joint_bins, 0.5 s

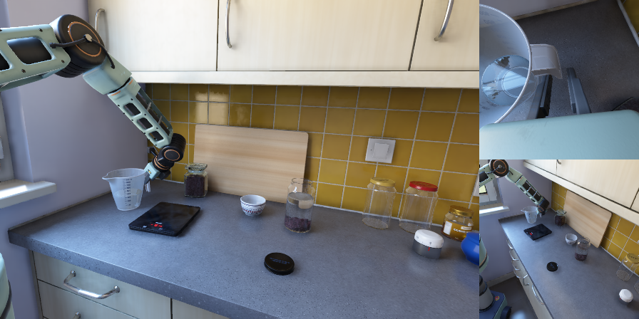R joints 35 61 -21 82 -98 -61 -143, 598 -397 74, 64 33 -70, 58 -80 16, 22. Torso joints 267. Camera -343 -320 374, 87 -45 -21, -45 -89 5

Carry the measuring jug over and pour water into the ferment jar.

128 128 128 128 128 128 128 0 128
